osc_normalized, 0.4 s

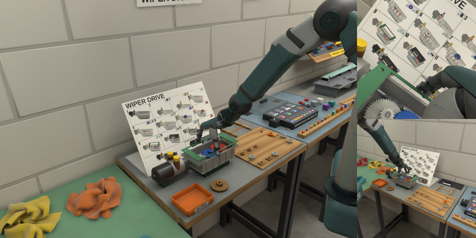R 196 615 950, -10 7 -99, 39 92 2, 96, tips 15 -11 123, 21 104 125, 4 103 125. Base. Camera -602 230 1472, 77 49 -41, 52 -85 -4

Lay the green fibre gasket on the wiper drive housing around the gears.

[0.000, 0.005, -0.061, 0.001, 0.006, 0.003, -0.77, 0.000, 0.000, 0.000, 0.000, 0.000, 0.000, 0.000, 0.000, 0.000, 0.000, 0.000, 0.000]
